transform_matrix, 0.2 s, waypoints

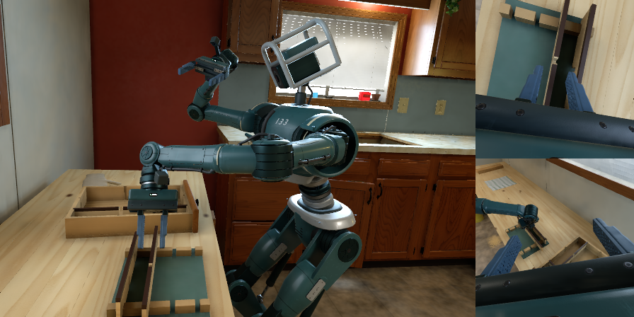R 366 -99 1260, 70 63 -33, 71 -66 24, 110. L 542 300 881, 9 51 -85, 99 -17 0, 36. Base. Camera 612 1033 1250, -33 -92 -22, -94 32 6
right matrix: 0.065 0.711 0.700 0.366 0.406 -0.660 0.632 -0.099 0.912 0.243 -0.331 1.260; gripper: 0.110
left matrix: 0.141 0.986 0.090 0.542 0.841 -0.167 0.514 0.300 0.522 0.003 -0.853 0.881; gripper: 0.036
base: 0.000 0.000 0.000

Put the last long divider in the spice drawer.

right matrix: 0.065 0.711 0.700 0.366 0.406 -0.660 0.632 -0.099 0.912 0.243 -0.331 1.259
left matrix: 0.143 0.985 0.091 0.542 0.840 -0.170 0.515 0.299 0.523 0.003 -0.852 0.874
